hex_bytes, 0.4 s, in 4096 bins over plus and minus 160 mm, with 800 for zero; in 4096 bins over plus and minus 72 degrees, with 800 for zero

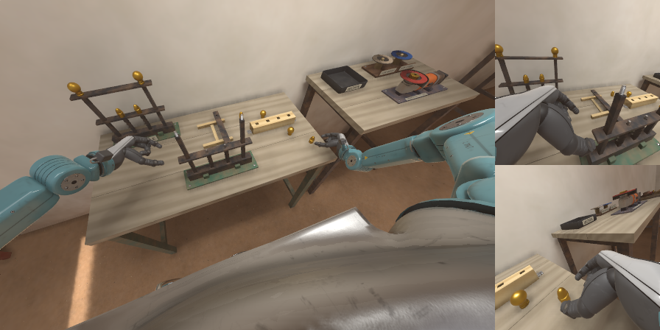R 346 589 521, -63 54 56, 68 3 73, 31, tips 15 15 124, 15 78 125, 6 44 74. L -289 430 321, 66 71 25, 35 0 -94, 37, tips 15 -11 124, 15 -83 126, 6 -44 74. Base. Head -21 57. Camera 633, 0 84 54, 100 0 0

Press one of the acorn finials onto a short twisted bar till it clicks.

7F580A8028247DE7BBAC98008008008008008008008008008008008008008008009E5800800800800800800800800800800800800800800
